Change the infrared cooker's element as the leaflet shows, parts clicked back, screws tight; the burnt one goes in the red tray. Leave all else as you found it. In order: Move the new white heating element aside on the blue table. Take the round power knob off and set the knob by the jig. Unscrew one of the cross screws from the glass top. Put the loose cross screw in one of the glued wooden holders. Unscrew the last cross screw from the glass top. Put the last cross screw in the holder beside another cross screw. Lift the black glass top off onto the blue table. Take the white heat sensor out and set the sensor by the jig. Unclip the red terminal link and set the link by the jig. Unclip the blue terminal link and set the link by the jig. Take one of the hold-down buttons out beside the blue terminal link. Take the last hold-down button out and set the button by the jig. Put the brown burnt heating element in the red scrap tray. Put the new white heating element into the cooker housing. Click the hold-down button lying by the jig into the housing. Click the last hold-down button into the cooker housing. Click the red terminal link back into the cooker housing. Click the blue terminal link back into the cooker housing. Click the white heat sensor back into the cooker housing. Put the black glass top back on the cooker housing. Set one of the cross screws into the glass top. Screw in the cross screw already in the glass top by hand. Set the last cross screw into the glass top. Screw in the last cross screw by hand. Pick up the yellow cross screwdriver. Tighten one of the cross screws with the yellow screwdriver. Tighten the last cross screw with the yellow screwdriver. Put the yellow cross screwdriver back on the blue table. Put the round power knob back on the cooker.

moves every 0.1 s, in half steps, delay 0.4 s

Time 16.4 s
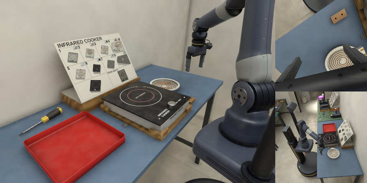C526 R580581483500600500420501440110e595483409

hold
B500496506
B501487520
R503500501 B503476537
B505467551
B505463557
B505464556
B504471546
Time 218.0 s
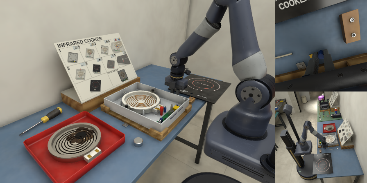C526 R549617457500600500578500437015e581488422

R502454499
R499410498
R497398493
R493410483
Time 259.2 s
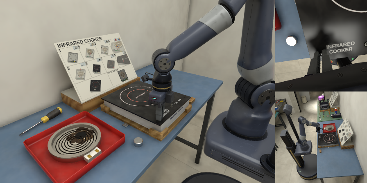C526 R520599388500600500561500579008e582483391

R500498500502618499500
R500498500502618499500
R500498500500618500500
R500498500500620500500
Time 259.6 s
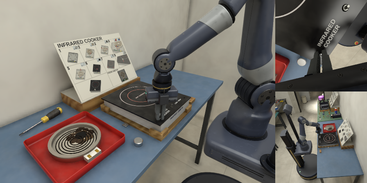C526 R520599388500600500600500501008e582483391

R500498500500618500500
R500498500500618500500
R501498502500618500500
R501498502501620502500
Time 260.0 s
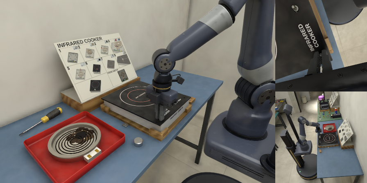C526 R520599388500600500563500423008e582483391

R501498502503620501500
R501498502502618499500
R501498502500616500500
R501498502500618500500
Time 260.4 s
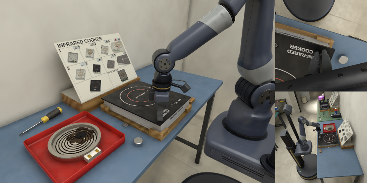C526 R520599388500600500479500402008e582483391

R501498502500620500500
R501498502502618499500
R501498502502618499500
R501498502500618500500
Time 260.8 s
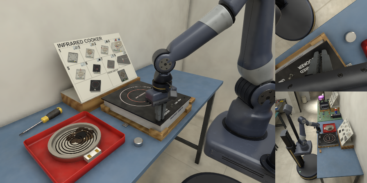C526 R520599388500600500411500455008e582483391

R501498502500620500500
R501498502502618499500
R501498502502610499510
R501498502500568500507
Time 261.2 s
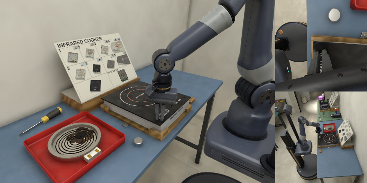C526 R520599388500600500409500542008e582483391

R503498501500524500500
R503500501
R503500501500490500500
R501500502500448500500
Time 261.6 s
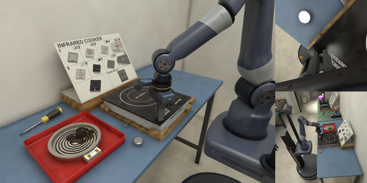C526 R520599388500600500470500595015e581483391

R501498502501406502500
R502498499498386501500
R502498499498382501500
R501500502500382500500
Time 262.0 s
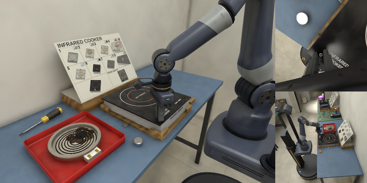C526 R520599388500600500466500594015e582483391

R503500501500380500500
R503498501498380501500
R501498502498382501500
R501500502500382500500
